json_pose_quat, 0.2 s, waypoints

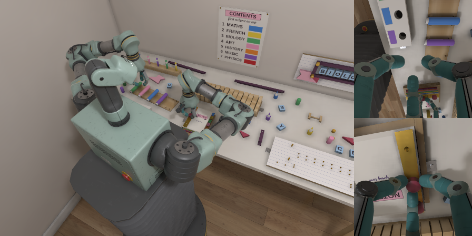R 418 33 72, 0 0 -100, 50 87 0, 20, tips 0 -18 146, 16 9 147, -15 8 147. L 369 303 215, 0 -1 -100, 85 52 0, 29, tips 0 23 147, 19 -11 147, -20 -11 147. Base. Camera -193 -453 996, 46 44 -77, 59 -80 -10
{"right": {"position": [0.418, 0.033, 0.072], "rotation": [0.002, -0.258, -0.966, 0.001], "gripper": 0.020, "thumb": [0.000, -0.018, 0.146], "index": [0.016, 0.009, 0.147], "middle": [-0.015, 0.008, 0.147]}, "left": {"position": [0.369, 0.303, 0.215], "rotation": [0.001, 0.490, 0.872, -0.003], "gripper": 0.029, "thumb": [0.000, 0.023, 0.147], "index": [0.019, -0.011, 0.147], "middle": [-0.020, -0.011, 0.147]}, "base": [0.000, 0.000, 0.000]}

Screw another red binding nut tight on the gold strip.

{"right": {"position": [0.418, 0.033, 0.074], "rotation": [0.002, -0.056, -0.998, 0.002], "gripper": 0.024, "thumb": [0.000, -0.021, 0.146], "index": [0.019, 0.010, 0.147], "middle": [-0.018, 0.009, 0.147]}, "left": {"rotation": [0.000, 0.490, 0.872, -0.003], "gripper": 0.030, "index": [0.020, -0.011, 0.147], "middle": [-0.020, -0.012, 0.147]}}
